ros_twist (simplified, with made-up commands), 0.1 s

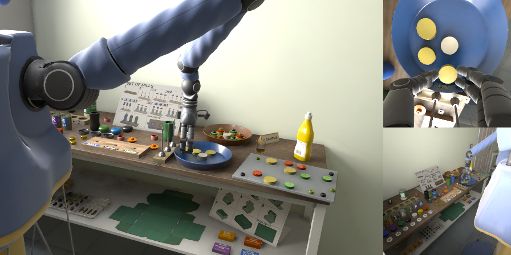R 488 -534 59, 0 1 -100, -100 -4 0, 39, tips 0 -31 176, 15 30 178, -15 30 178. Base. Camera -793 -679 577, 94 10 -32, 12 -99 5

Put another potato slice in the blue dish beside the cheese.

twist: {linear: {x: 0.010, y: -0.001, z: -0.075}, angular: {x: 0.00, y: 0.00, z: 0.00}}
gripper: {position: 0.024}
thumb: {thumb_x: 0.000, thumb_y: 0.000, thumb_z: 0.000}
index: {index_x: 0.000, index_y: 0.000, index_z: 0.000}
middle: {middle_x: 0.000, middle_y: 0.000, middle_z: 0.000}
cmd_vel: {linear: {x: 0.000, y: 0.000}, angular: {z: 0.00}}
